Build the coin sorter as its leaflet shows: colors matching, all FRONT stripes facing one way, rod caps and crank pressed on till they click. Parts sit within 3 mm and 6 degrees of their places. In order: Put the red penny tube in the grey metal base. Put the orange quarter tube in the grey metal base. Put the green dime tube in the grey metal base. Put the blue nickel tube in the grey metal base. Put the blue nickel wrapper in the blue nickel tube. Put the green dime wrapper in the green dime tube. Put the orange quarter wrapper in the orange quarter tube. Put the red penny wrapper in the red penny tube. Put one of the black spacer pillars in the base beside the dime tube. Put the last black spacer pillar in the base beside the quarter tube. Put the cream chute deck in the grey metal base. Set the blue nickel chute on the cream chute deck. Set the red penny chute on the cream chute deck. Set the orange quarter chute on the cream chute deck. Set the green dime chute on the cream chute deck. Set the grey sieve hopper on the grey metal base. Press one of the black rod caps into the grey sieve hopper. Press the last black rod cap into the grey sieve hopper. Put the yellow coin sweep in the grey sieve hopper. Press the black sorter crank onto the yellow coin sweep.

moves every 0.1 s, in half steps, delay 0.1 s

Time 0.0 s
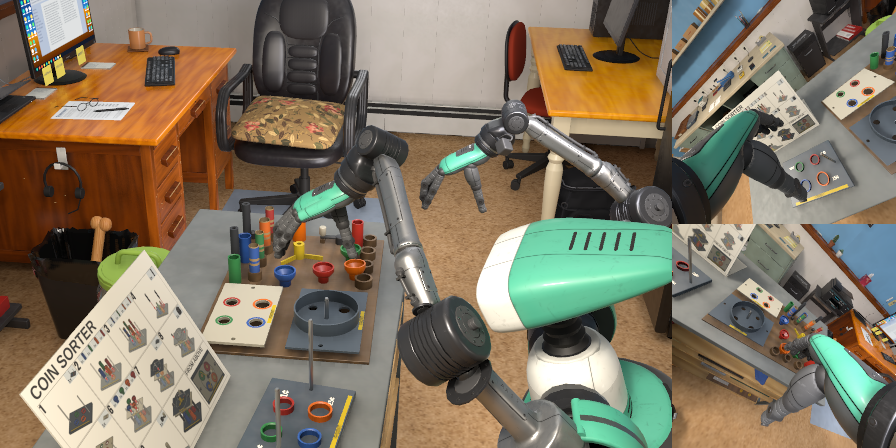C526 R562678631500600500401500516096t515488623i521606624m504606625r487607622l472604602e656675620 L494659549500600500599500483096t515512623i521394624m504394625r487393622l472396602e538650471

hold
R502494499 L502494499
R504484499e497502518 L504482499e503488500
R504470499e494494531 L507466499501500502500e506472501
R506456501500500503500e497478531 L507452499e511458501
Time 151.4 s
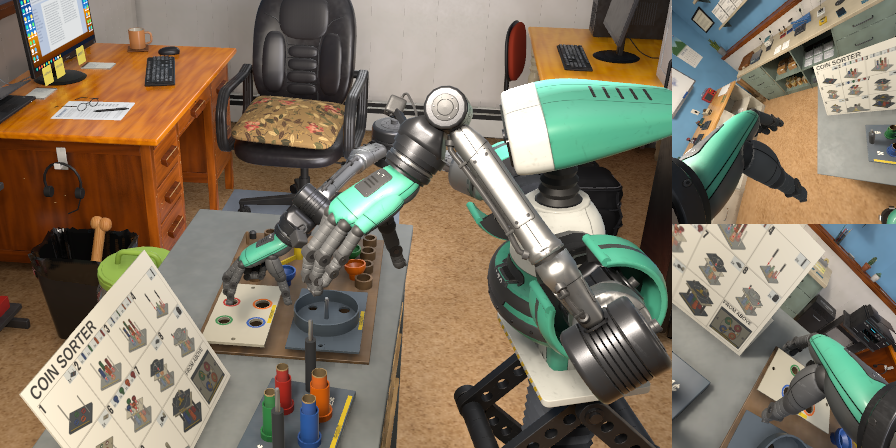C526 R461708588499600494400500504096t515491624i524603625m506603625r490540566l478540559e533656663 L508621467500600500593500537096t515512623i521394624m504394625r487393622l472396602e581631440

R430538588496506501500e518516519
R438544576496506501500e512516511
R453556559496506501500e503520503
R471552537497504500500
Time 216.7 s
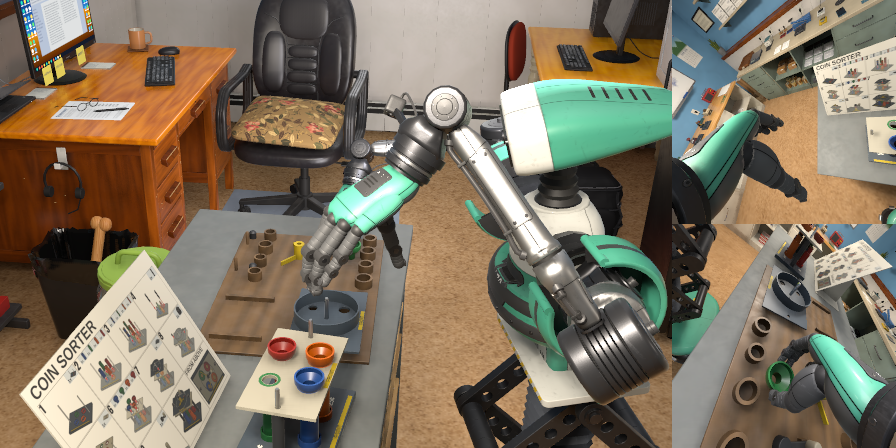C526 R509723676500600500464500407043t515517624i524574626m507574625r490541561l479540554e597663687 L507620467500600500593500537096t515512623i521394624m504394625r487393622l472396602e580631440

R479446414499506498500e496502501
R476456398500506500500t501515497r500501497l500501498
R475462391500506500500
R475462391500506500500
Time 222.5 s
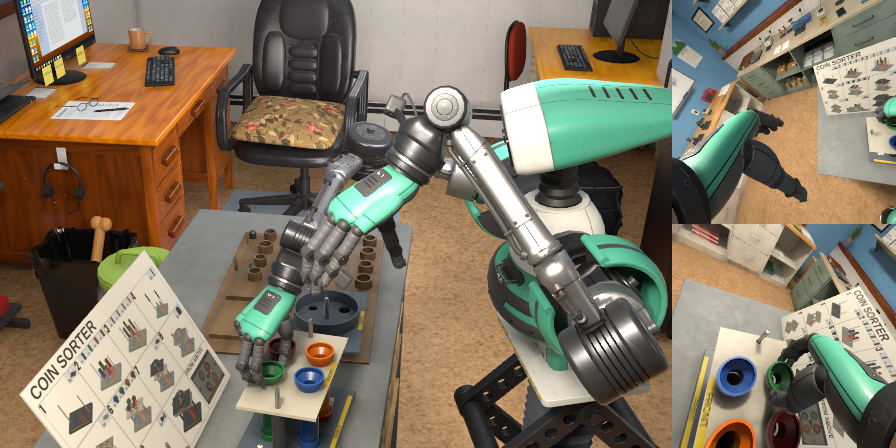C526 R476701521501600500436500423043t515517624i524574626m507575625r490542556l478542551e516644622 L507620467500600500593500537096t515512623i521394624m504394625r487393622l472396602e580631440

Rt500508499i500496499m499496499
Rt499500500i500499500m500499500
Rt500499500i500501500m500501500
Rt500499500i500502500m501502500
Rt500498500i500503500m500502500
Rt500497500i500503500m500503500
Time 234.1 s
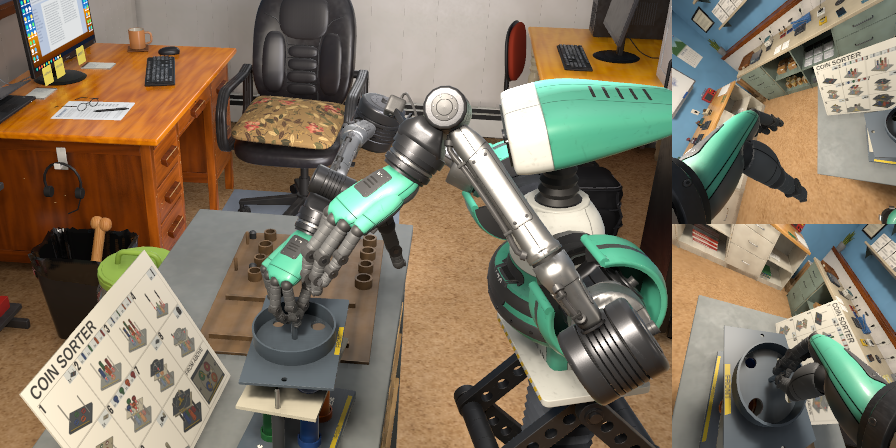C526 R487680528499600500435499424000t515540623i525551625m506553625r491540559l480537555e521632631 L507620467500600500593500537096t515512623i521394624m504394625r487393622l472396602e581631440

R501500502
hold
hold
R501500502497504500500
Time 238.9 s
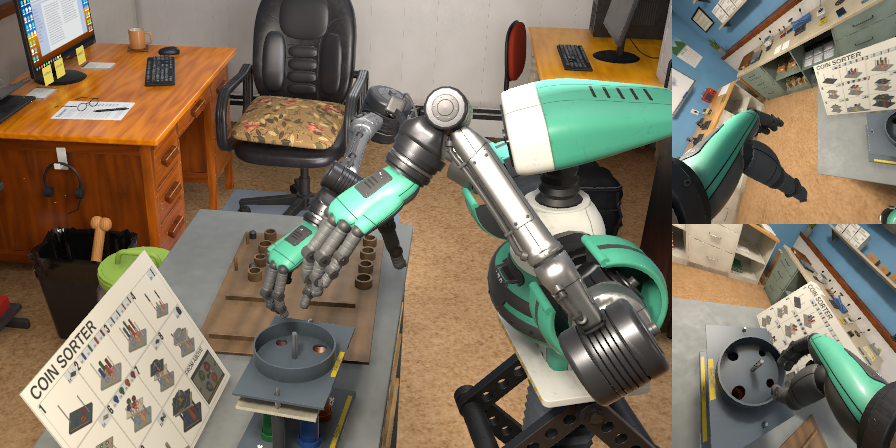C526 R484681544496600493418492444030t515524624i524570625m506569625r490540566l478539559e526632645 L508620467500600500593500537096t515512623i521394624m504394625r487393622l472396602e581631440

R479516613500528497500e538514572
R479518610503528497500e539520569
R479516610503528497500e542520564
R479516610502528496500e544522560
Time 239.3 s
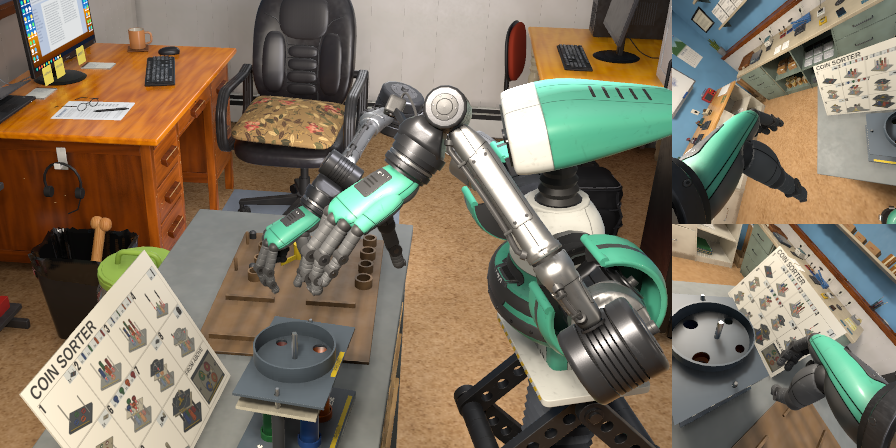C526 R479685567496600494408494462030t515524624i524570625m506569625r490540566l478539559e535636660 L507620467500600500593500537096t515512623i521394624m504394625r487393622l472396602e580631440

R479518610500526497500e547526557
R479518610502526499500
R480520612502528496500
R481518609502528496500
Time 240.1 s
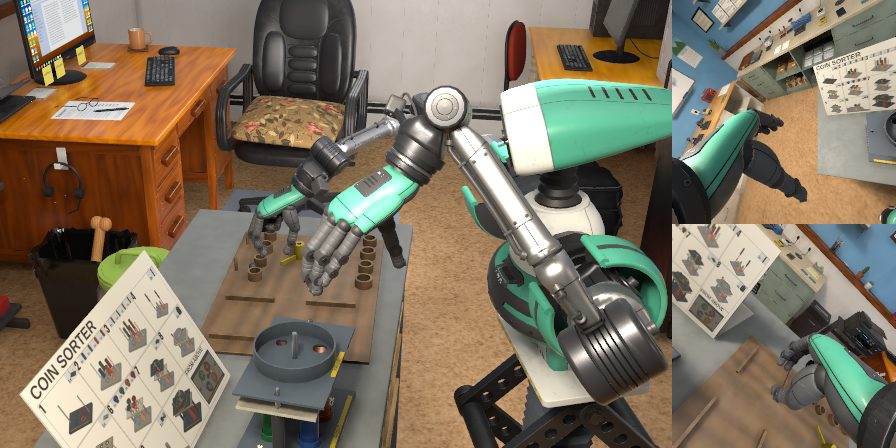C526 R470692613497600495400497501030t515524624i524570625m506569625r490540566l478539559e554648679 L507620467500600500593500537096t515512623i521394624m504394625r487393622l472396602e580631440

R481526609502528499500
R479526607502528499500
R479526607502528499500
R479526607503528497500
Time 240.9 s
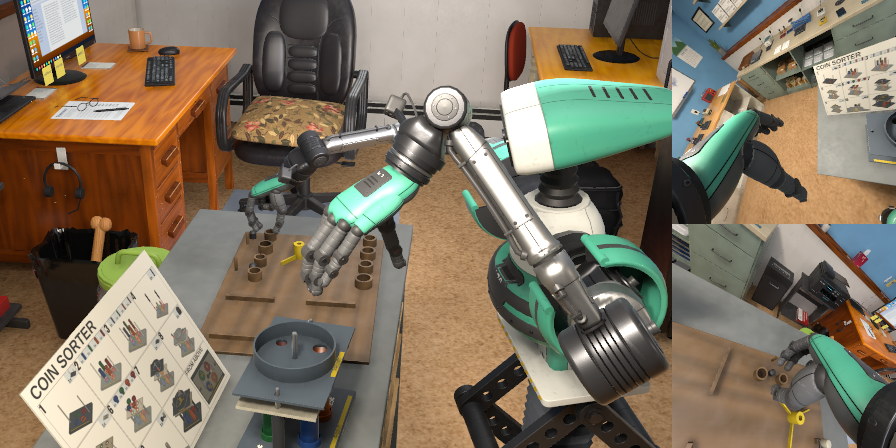C526 R461704659499600497408500540030t515524624i524570625m506569625r490540566l478539559e564655684 L507620467500600500593500537096t515512623i521394624m504394625r487393622l472396602e580631440

R479530607503528500500
R479530607503528500500e487496497
R479528607503528500500e481494495
R480528605503528500500e476492493
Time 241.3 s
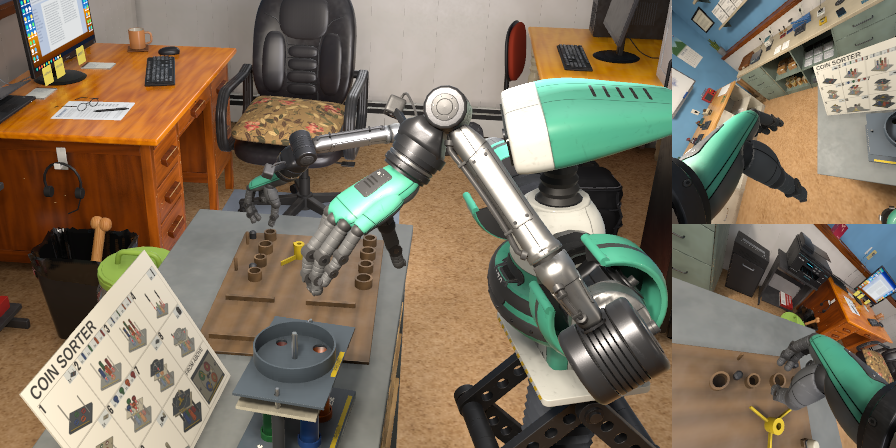C526 R457710681499600498418500557030t515524624i524570625m506569625r490540566l478539559e562655683 L507620467500600500593500537096t515512623i521394624m504394625r487393622l472396602e581631440

R481532606502528499500e469496487
R478528606503528500500e460494483
R481536593503526500500
R486546571503524500500
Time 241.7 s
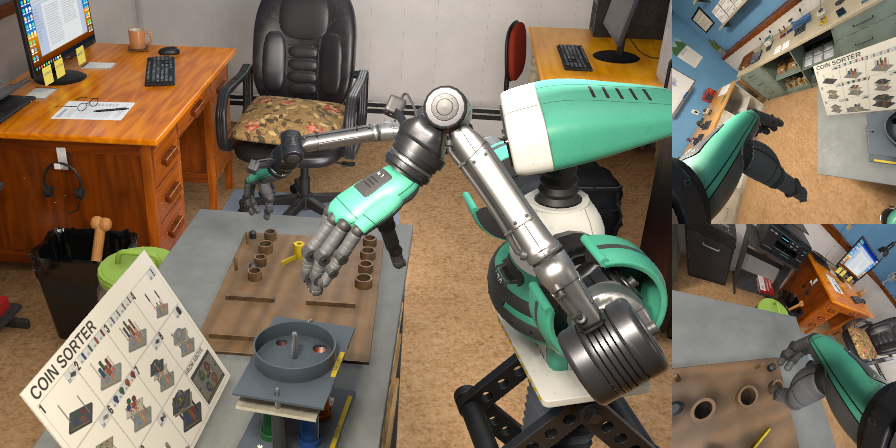C526 R452717703500600499431501572030t515524624i523570625m506569625r490540566l478539559e554654680 L507620467500600500593500537096t515512623i521394624m504394625r487393622l472396602e580631440

R491546543503518500500
R496536517
R498522501
R499510498
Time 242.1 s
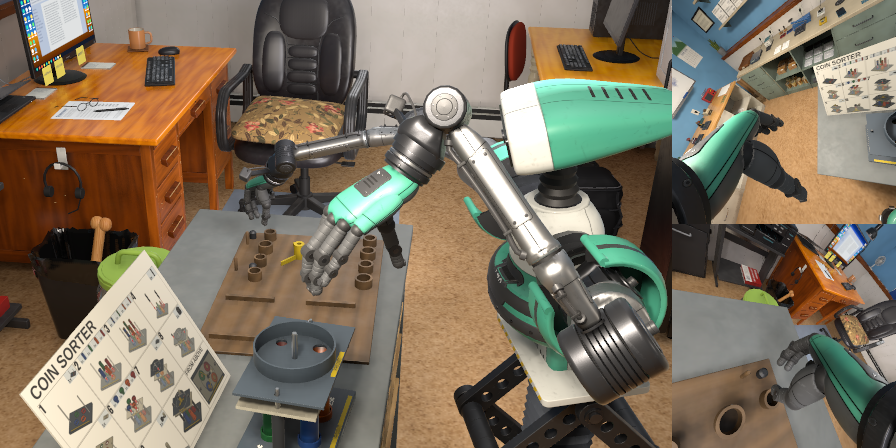C526 R451726708500600500437500578030t515524624i524570625m506569625r490540566l478539559e550656677 L507620467500600500593500537096t515512623i521394624m504394625r487393622l472396602e580631440

R499504498
hold
hold
hold
hold
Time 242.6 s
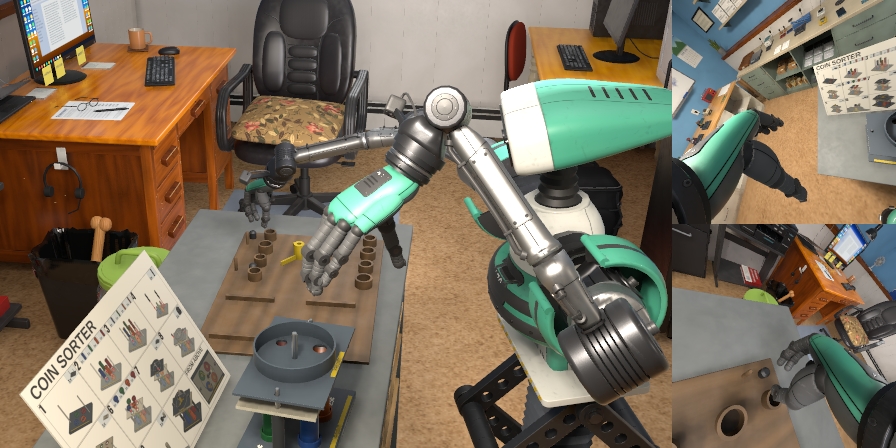C526 R451726708500600500437500578030t515524624i524570625m506569625r490540566l478539559e549656677 L507620467500600500593500537096t515512623i521394624m504394625r487393622l472396602e580631440

hold
R495504497498502501500
R489512493
R482524491
R482532491498500501500
R486530493
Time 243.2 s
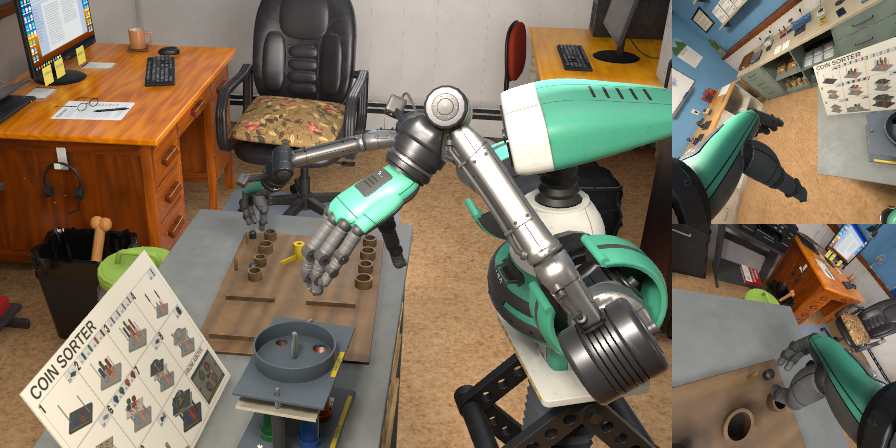C526 R449729707499600499438500578030t515524624i524570625m506569625r490540566l478539559e547657676 L508620467500600500593500537096t515512623i521394624m504394625r487393622l472396602e580631440

R496522498
R500512500
hold
hold
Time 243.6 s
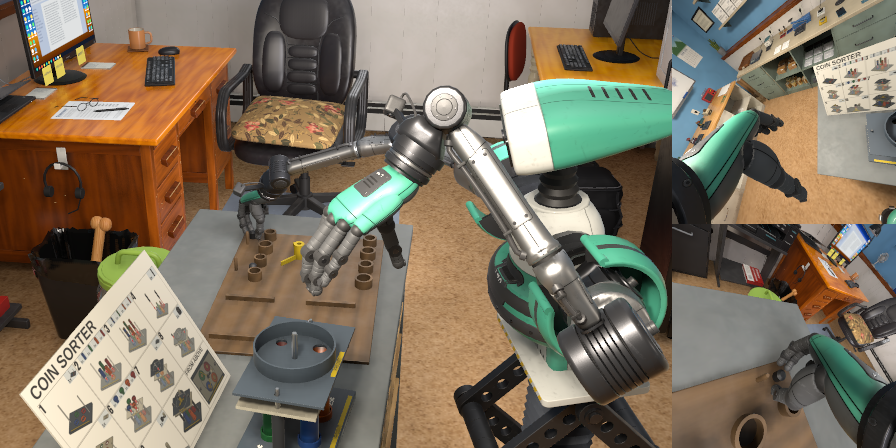C526 R447734706499600499438501578030t515524624i524570625m506569625r490540566l478539559e544659674 L507620467500600500593500537096t515512623i521394624m504394625r487393622l472396602e580631440

hold
Rt500502500i500497500m500497500
Rt500504500i500495500m500495500
Ri500495500
Rt500504500i500495500m500495500
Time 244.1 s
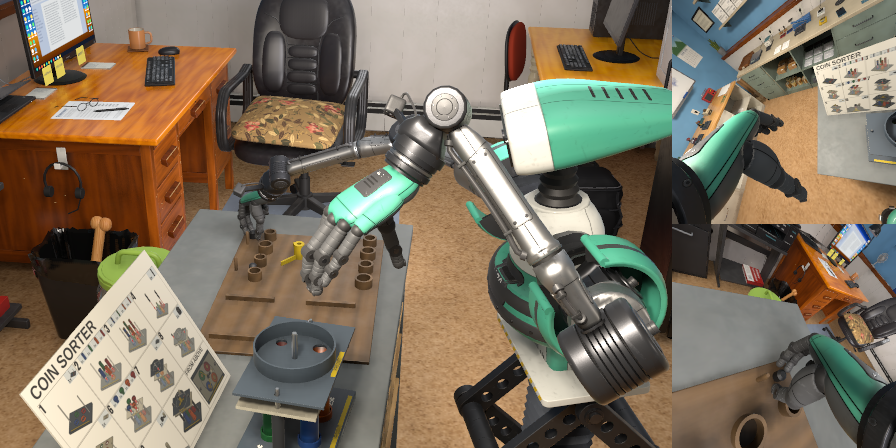C526 R447734706499600499438500578023t515527624i524565625m506565625r490540566l478539559e544659674 L507620467500600500593500537096t515512623i521394624m504394625r487393622l472396602e580631440

Rt500504500i500495500m500495500
Ri500495500m500495500
Rt500503500i500494500m500495500
Rt500504500i500494500m500495500
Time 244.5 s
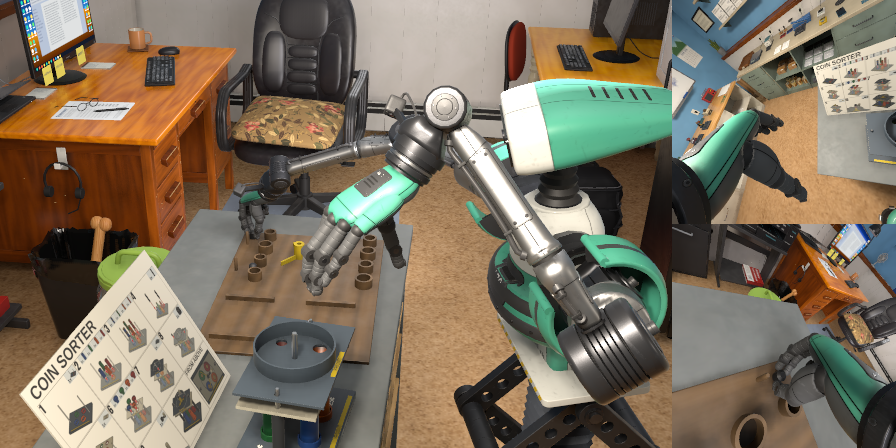C526 R447734706499600499438500578014t515531624i524560626m506559625r490540566l478539559e544659674 L507620467500600500593500537096t515512623i521394624m504394625r487393622l472396602e580631440

Rt500499500i500494500m500495500
Rt500503499i500498499m500499499
Rt501510497i499496498m500497498r500500498l501501499
Rt502517495i498495497m500496497r500500497l501501497
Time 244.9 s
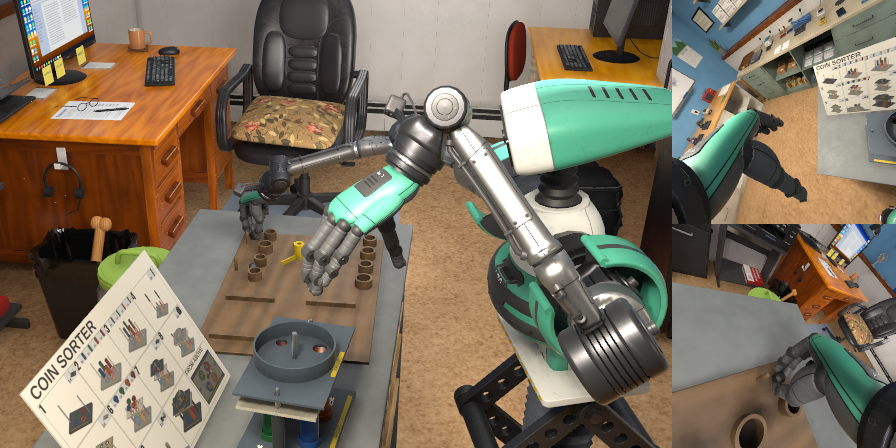C526 R447734706499600499438500578012t515531624i524557626m506557625r490540565l478539559e544659674 L507620467500600500593500537096t515512623i521394624m504394625r487393622l472396602e580631440

R500498500t502517495i498493497m500494497
R500486500i498492497m500493497r500500497l501500497
R500472497r500500497
R503452485499496498500l500500498
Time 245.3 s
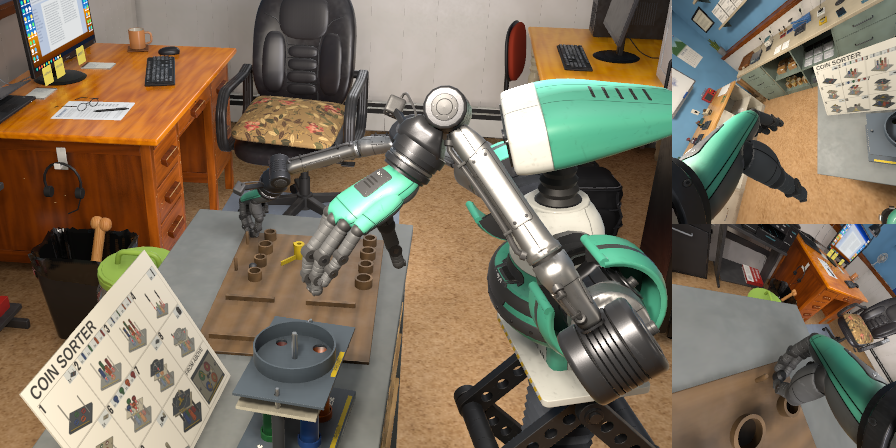C526 R447731706499600499438500578009t515533624i524557625m506557625r490540562l479539555e545658674 L507620467500600500593500537096t515512623i521394624m504394625r487393622l472396602e580631440

R506436467499492498500r500500497l500500498
R510438437500488500500
R513450412500486500500r500501497l500501498e535480521
R515462395499486498500e526484512 Le506494501
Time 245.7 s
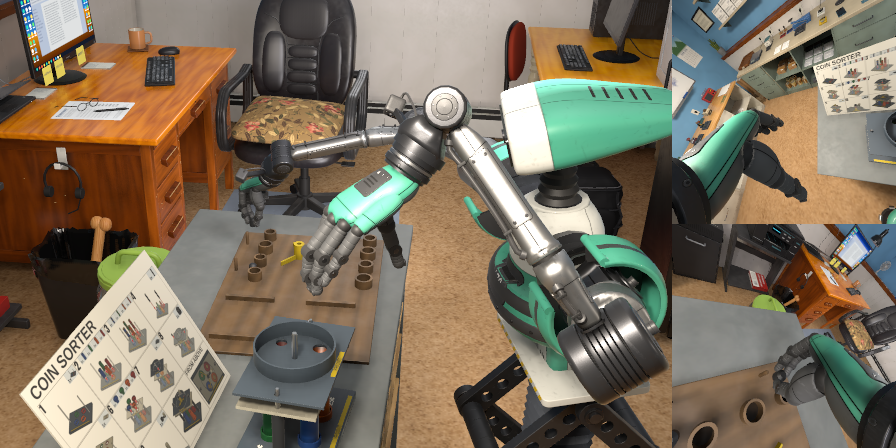C526 R449720697499600499433500574009t515533624i523557625m506557625r490540559l479539554e550655678 L507620467500600500593500537096t515512623i521394624m504394625r487393622l472396602e580631440

R516468391499486498500e519488510
R516470391499486498500r500501498l500501499
R516472391499486498500
R515470389499486498500
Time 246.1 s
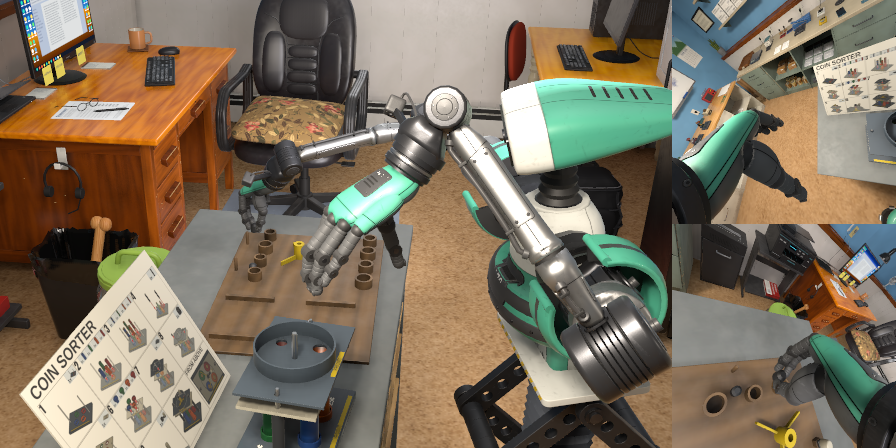C526 R453713675499600499426500567009t515533624i523557625m506557625r490542557l478541552e554653680 L507620467500600500593500537096t515512623i521394624m504394625r487393622l472396602e581631440

R515470389499486498500r500501499l500501499
R517470388499486498500
R518470390499484498500e481480487
R516470391499484498500e478474482
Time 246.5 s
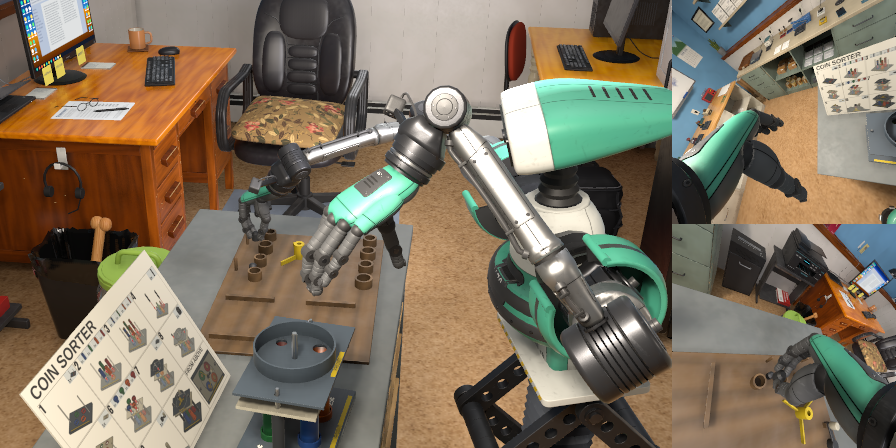C526 R456707652499600499419500559009t515533624i523557625m506557625r490543556l478542551e553651679 L507620467500600500593500537096t515512623i521394624m504394625r487393622l472396602e581631440

R516470391500486500500
R516474391500486500500
R515468389499486498500
R516472391499486498500
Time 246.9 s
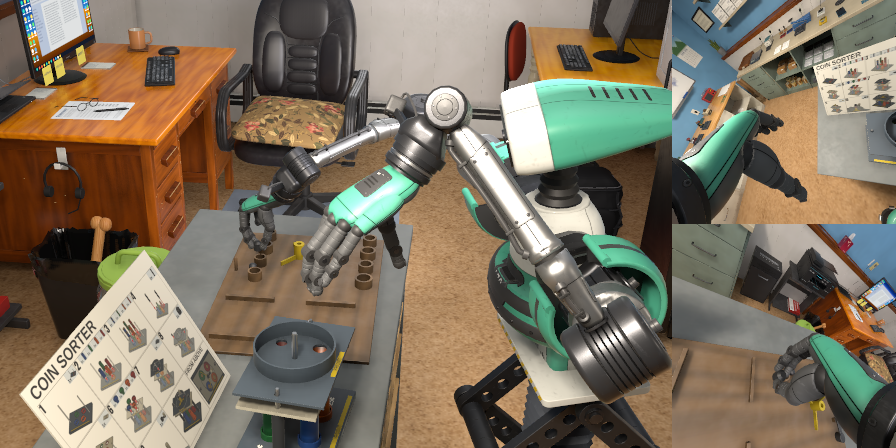C526 R460700626499600499413500549009t515533624i523557625m506557625r490543556l478542551e546646674 L507620467500600500593500537096t515512623i521394624m504394625r487393622l472396602e581631440

R518474390500486500500e459468459
R518474390500486500500
R515474389500486500500
R516476391499486498500
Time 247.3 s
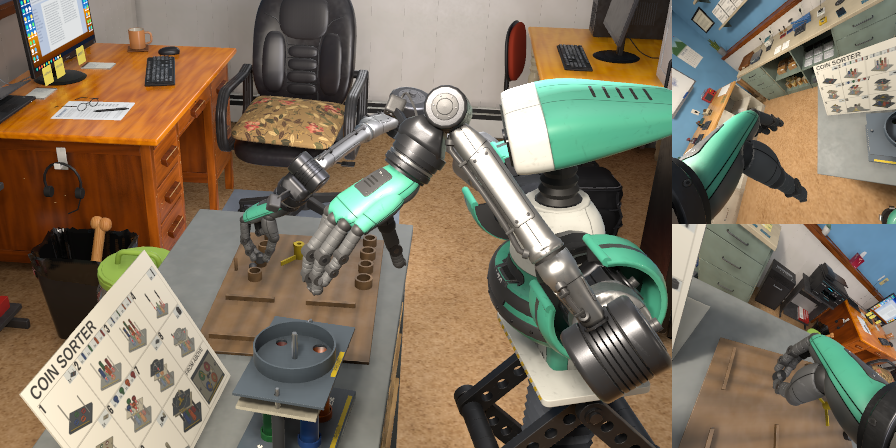C526 R464695603499600500409500540009t515533624i523557625m506557625r490543556l478542551e537640664 L508620467500600500593500537096t515512623i521394624m504394625r487393622l472396602e581631440

R516476391499486498500e460472442
R516476391500486500500e462472438
R518476390500486500500e463476432
R518478390500486500500e466478430
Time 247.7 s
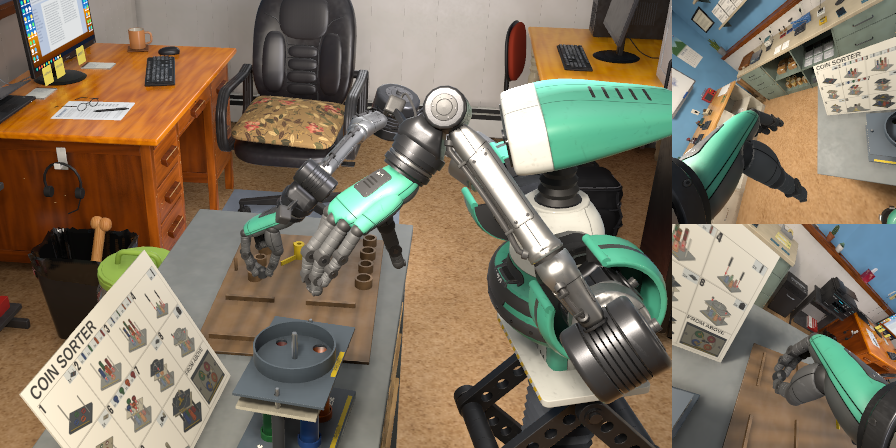C526 R468691583500600500405500532009t515533624i523557625m506557625r490543556l478542551e530635655 L507621467500600500593500537096t515512623i521394624m504394625r487393622l472396602e581631440

R515478389498486501500e468480423
R518480390497486500500e472484422
R518480390499484498500e478486422
R518480390500484500500e481488417
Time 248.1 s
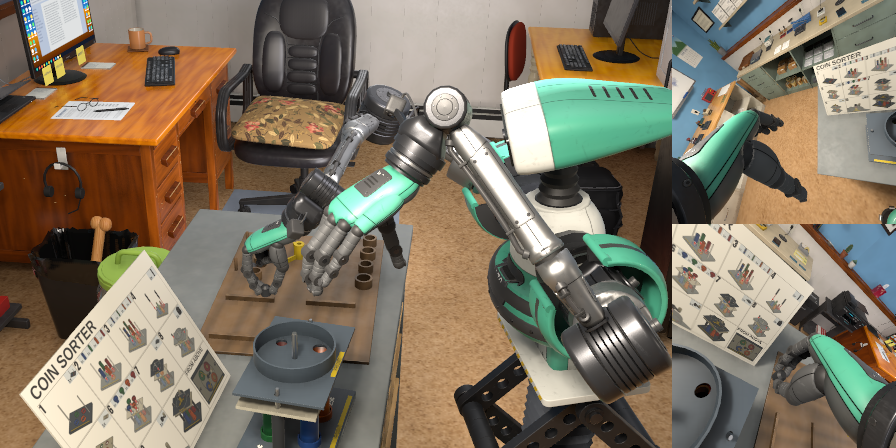C526 R472686557501600499402501521009t515533624i523557625m506557625r490543556l478542551e523631635 L507621467500600500593500537096t515512623i521394624m504394625r487393622l472396602e581631440

R518480390500486500500e486490416
R518482390498486501500e489494411
R518482390498486501500e495496411
R518482390498486501500e499500408
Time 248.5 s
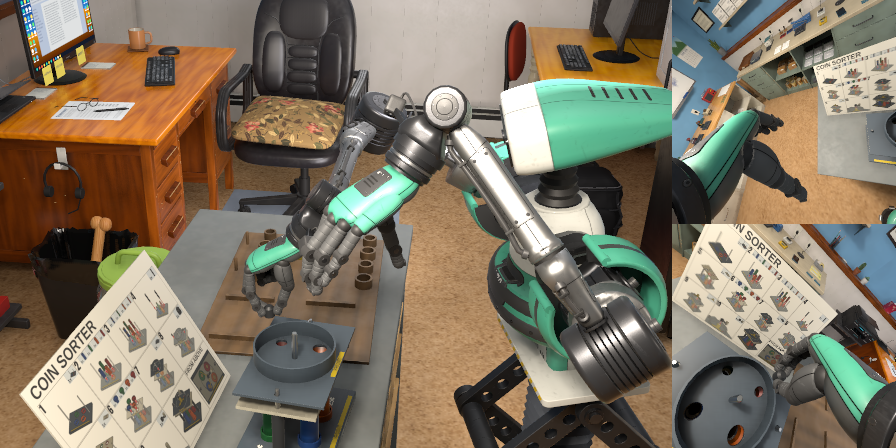C526 R476682534501600500401501511009t515533624i523557625m506557625r490543556l478542551e520629616 L507621467500600500593500537096t515512623i521394624m504394625r487393622l472396602e581631440

R516480391498486501500e505502408
R516486391500486500500
R517492395500486500500e509526410
R514520419498486501500e497552433
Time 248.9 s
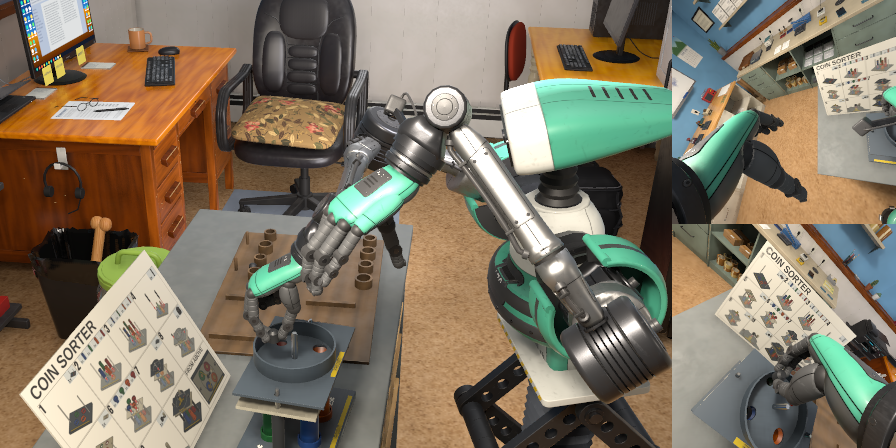C526 R479680514501600500400501502009t515533624i523557625m506557625r490543556l478542551e521630601 L507620467500600500593500537096t515512623i521394624m504394625r487393622l472396602e581631440

R508544450498490501500e492554462
R502546477498494501500e490542488
R499532496e493526501
R498516501e494520505
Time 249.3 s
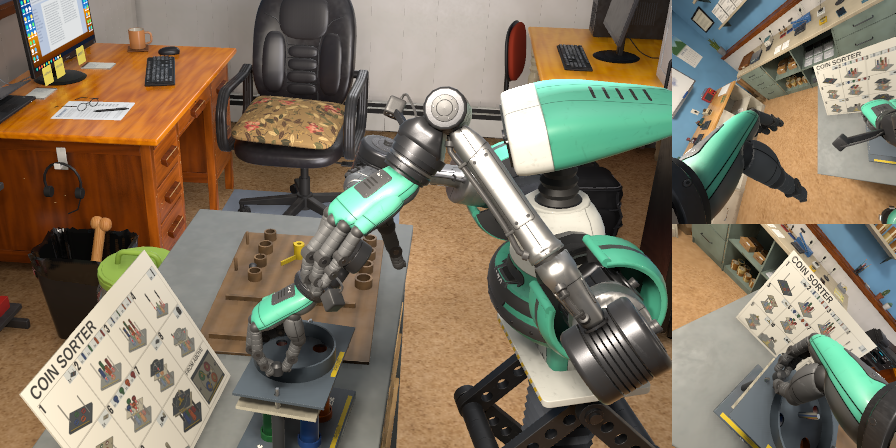C526 R481687504501600500400501495009t515533624i523557625m506557625r490543556l478542551e521639590 L507621467500600500593500537096t515512623i521394624m504394625r487393622l472396602e581631440

R501508502e494520502
hold
hold
R498500501
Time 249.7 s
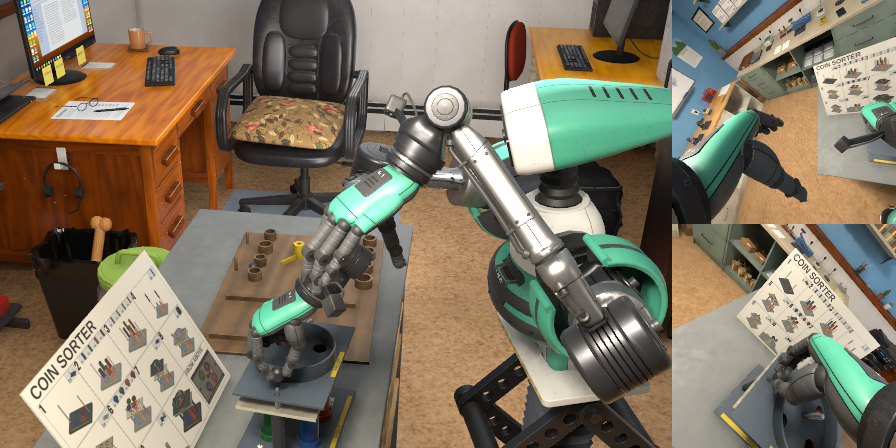C526 R481688504501600500400500495009t515533624i523557625m506557625r490543556l478542551e520643591 L508620467500600500593500537096t515512623i521394624m504394625r487393622l472396602e581631440

hold
hold
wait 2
R500502497501500504500
R500506497502500506500
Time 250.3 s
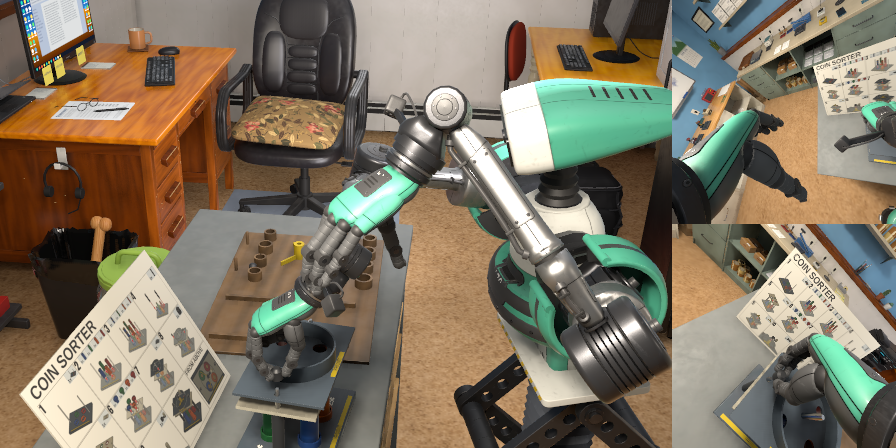C526 R481689504500600499400500495009t515533624i523557625m506557625r490543556l478542551e520643591 L507620467500600500593500537096t515512623i521394624m504394625r487393622l472396602e581631440

R502510496502500506500
R502510496501500507500
R500510497
R500512500
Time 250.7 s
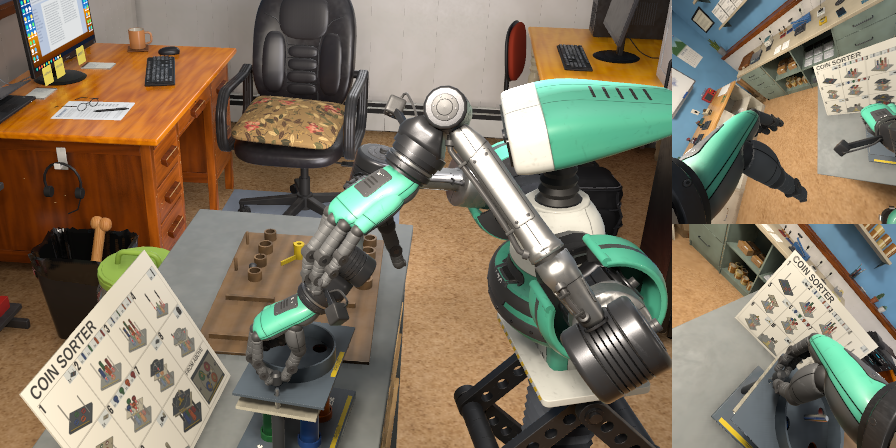C526 R481690503496600501400496495009t515533624i523557625m506557625r490543556l478542551e520643590 L507620467500600500593500537096t515512623i521394624m504394625r487393622l472396602e581631440

R500512500
R501512502
R501512502e496520501
R500512500e496524501
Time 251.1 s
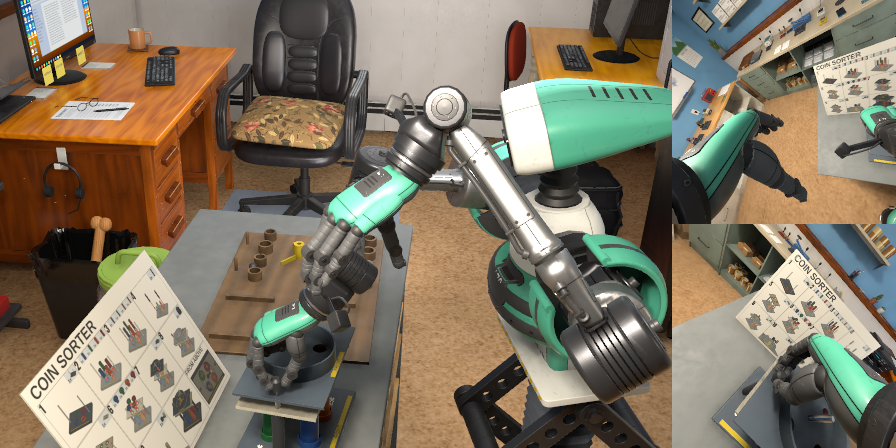C526 R481693503495600500400495495009t515533624i523557625m506557625r490543556l478542551e520644590 L507620467500600500593500537096t515512623i521394624m504394625r487393622l472396602e581631440

R500510500
R500508500
hold
R500502500
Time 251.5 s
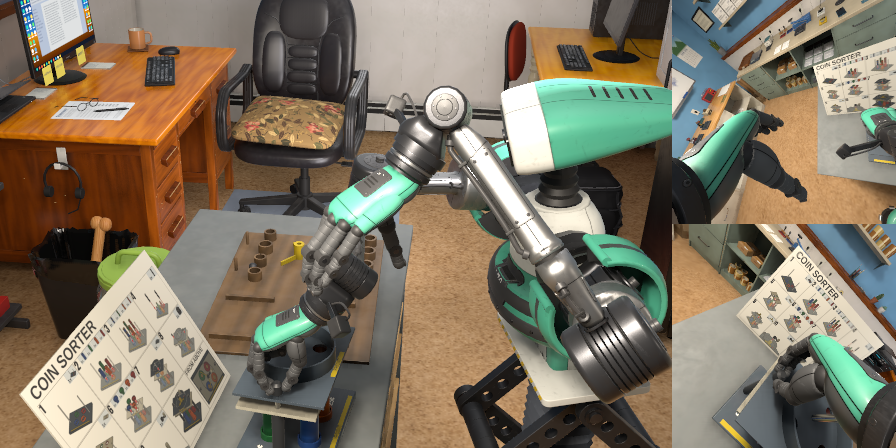C526 R481695503495600500400495495009t515533624i523557625m506557625r490543556l478542551e519648590 L507620467500600500593500537096t515512623i521394624m504394625r487393622l472396602e581631440

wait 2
R500500500
R500504500t501514496i499493498
R500510500
R500514500
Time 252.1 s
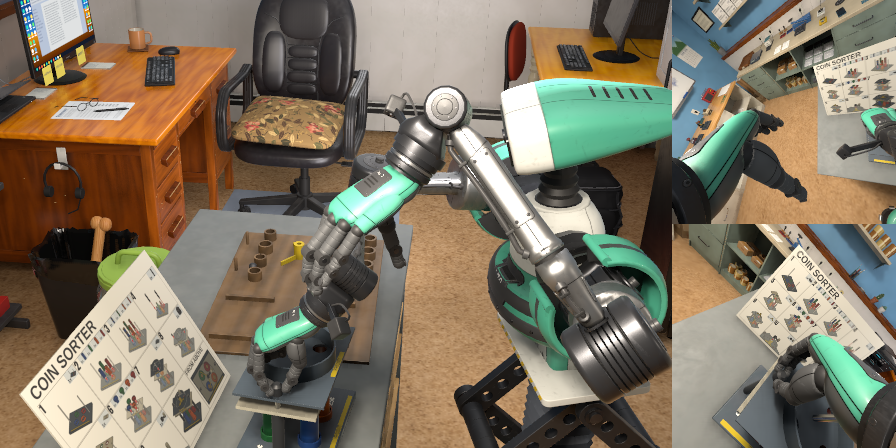C526 R481696503495600500400495495009t515533624i524557625m506557625r490543556l478542551e519648590 L507620467500600500593500537096t515512623i521394624m504394625r487393622l472396602e581631440

R500518500
hold
hold
hold
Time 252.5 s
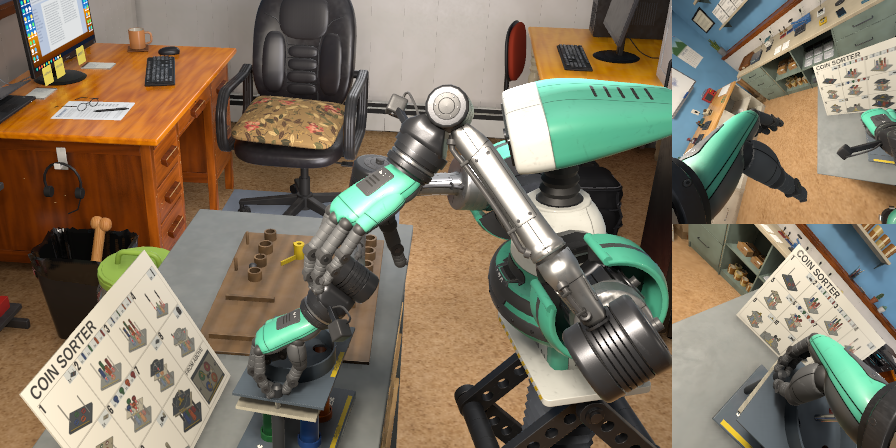C526 R481696503495600500400495495009t515533624i524556625m506557625r490543556l478542551e519649590 L508620467500600500593500537096t515512623i521394624m504394625r487393622l472396602e581631440

R499514498
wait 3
R499508498t501507498i499497499m500497499
R499502498t500501500i500500501m500499500
Rt500499500i500501500m500501500
R499502498t500499500i500502500m500502500
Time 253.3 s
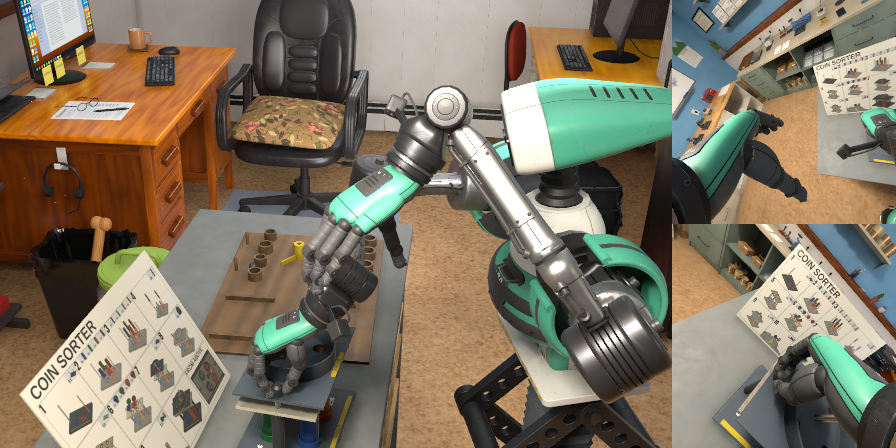C526 R481696503495600500400495495011t515532624i524557626m506557625r490543556l478542551e519649590 L508620467500600500593500537096t515512623i521394624m504394625r487393622l472396602e581631440

Rt500499500i500502499m500503500
R500500500t500498500i500503500m500503500
R500490500t500491500i500511500m500511500r500500503l501498503
R498474501t501490500r500499503l500499503
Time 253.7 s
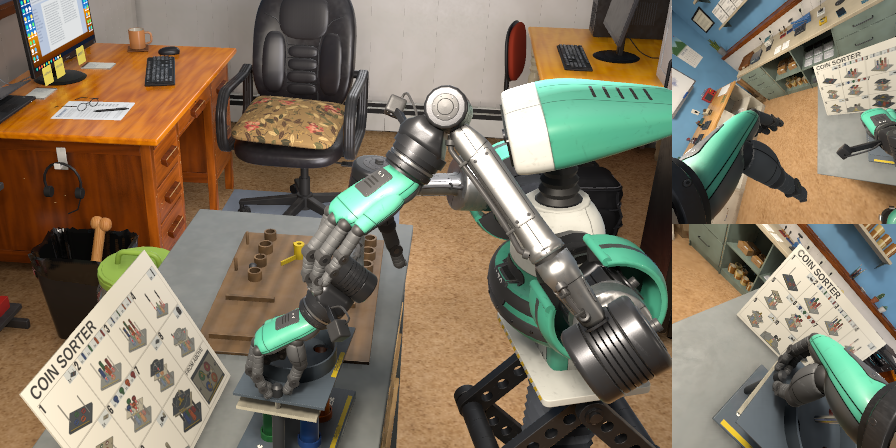C526 R481696503495600500400495495016t515530624i524560626m506560625r490543556l478542551e519649590 L508620467500600500593500537096t515512623i521394624m504394625r487393622l472396602e581631440

R498448507500502500500t500494500r500498507l501497504
R498430520500506500500t500501500r500499504l501499505
R494432549499510498500r500499503l500500503
R488446580500510497500t500502500r500500502l500500503e488470564
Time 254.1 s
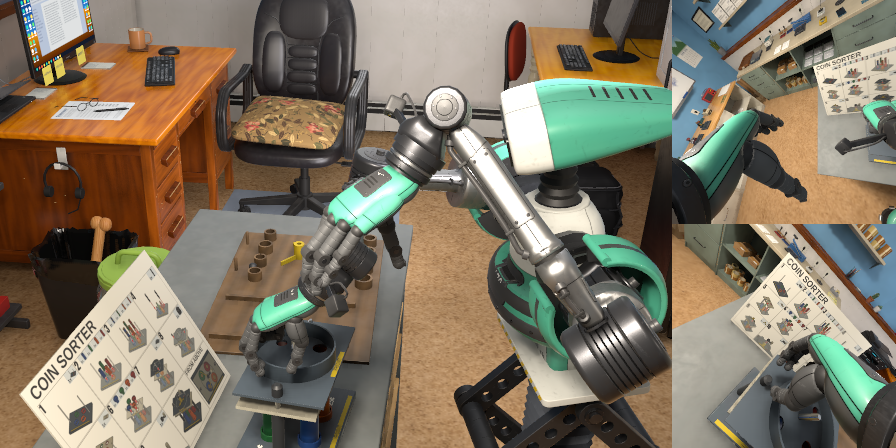C526 R480685506495600500400495498032t515523624i524569626m506570625r490541562l479539556e519645591 L507620467500600500593500537096t515512623i521394624m504394625r487393622l472396602e581631440

R483472602500512497500
R482494610500512500500r500500502l501499502
R483510612500512500500r500500502
R483516612500510497500e497508598
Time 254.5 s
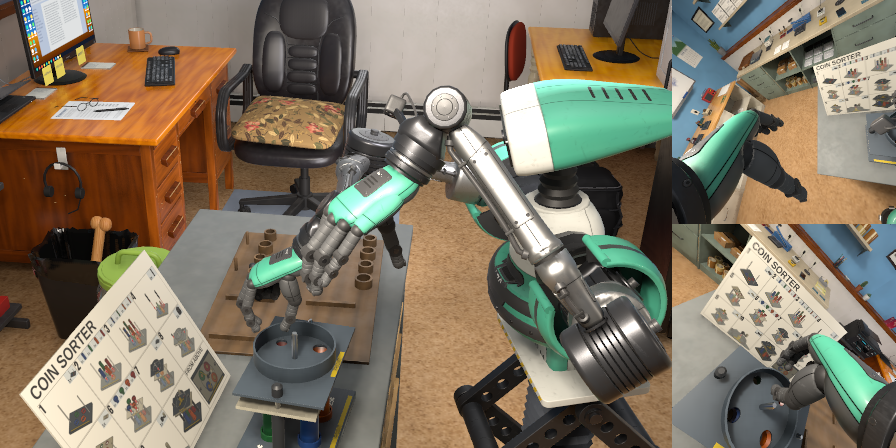C526 R476681530495600500400495507030t515524624i524569626m506570625r490541564l479539559e516642613 L507620467500600500593500537096t515512623i521394624m504394625r487393622l472396602e581631440

R483520612500512497500r500500502e505508597
R485520611500512497500e510512590
R485524611500512497500e514518587
R482520610502512499500e522514590
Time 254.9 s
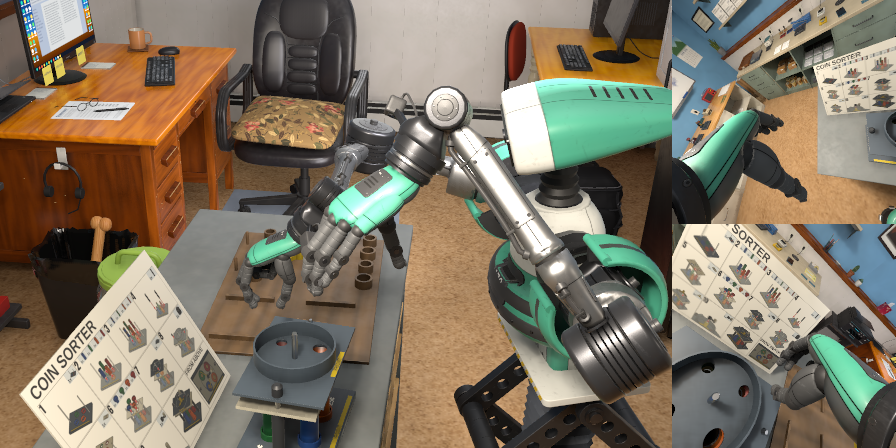C526 R472685553497600499401497516030t515524624i524569626m506570625r490540566l479539559e518645633 L508620467500600500593500537096t515512623i521394624m504394625r487393622l472396602e581631440

R482522610502512499500e527512584
R484524609502512499500
R485522608500512497500
R485526608500510497500
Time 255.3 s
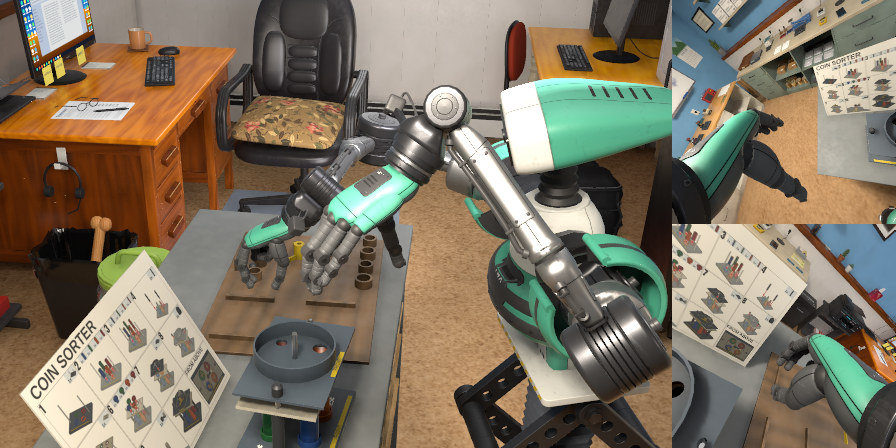C526 R469690576498600500403498524030t515524624i524569626m506570625r490540566l479539559e524648651 L507620467500600500593500537096t515512623i521394624m504394625r487393622l472396602e581630440

R484526609500510500500
R484528609500512500500e546512563
R485528608502512499500
R484528606502510499500
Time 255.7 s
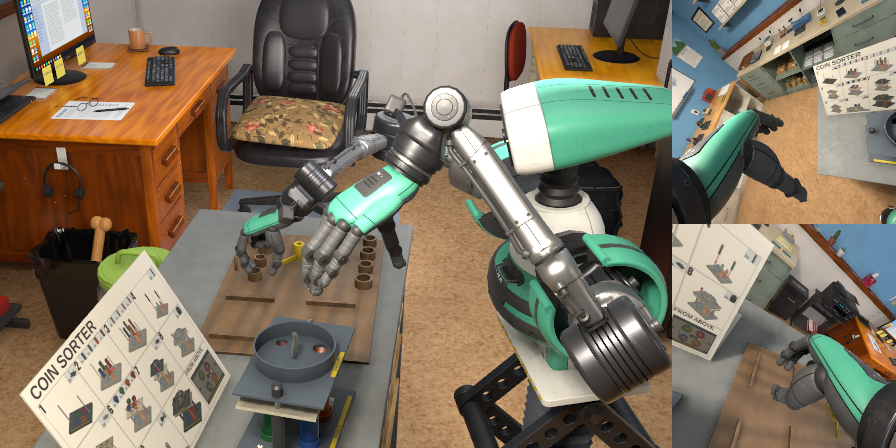C526 R465695598498600500405498532030t515524624i524569626m506570625r490540566l479539559e534652665 L507621467500600500593500537096t515512623i521394624m504394625r487393622l472396602e581631440

R485530608502510499500
R485532608500510500500
R485534608500512500500
R484532606500512500500
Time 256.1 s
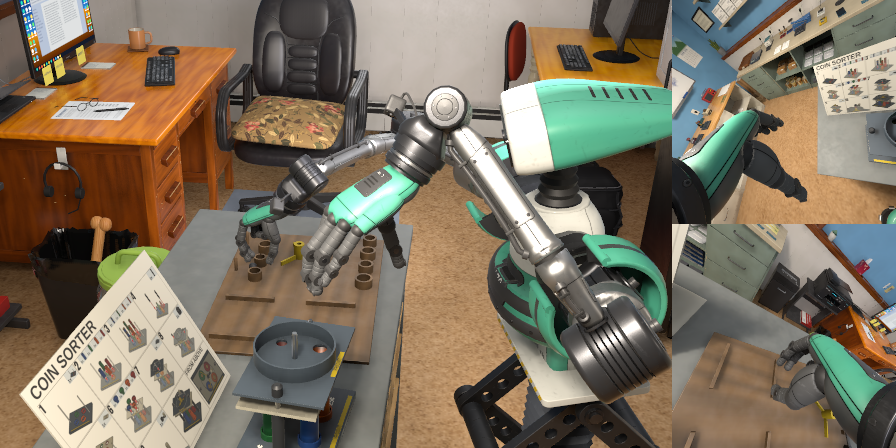C526 R462701618499600500407499537030t515524624i524569626m506570625r490540566l479539559e542655672 L507620467500600500593500537096t515512623i521394624m504394625r487393622l472396602e581631440

R484532606500512500500e540504527
R485534605500510500500
R485534605500510500500
R487534607502510499500
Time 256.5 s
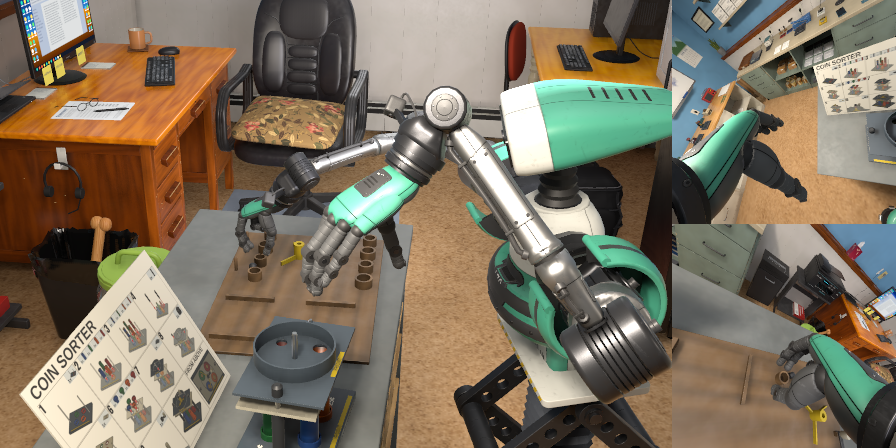C526 R458709643500600500411500546030t515524624i524569626m506570625r490540566l479539559e553658679 L507620467500600500593500537096t515512623i521394624m504394625r487393622l472396602e581631440

R484534606500512500500
R486536602500512500500
R489546581500510500500
R493552558500508500500
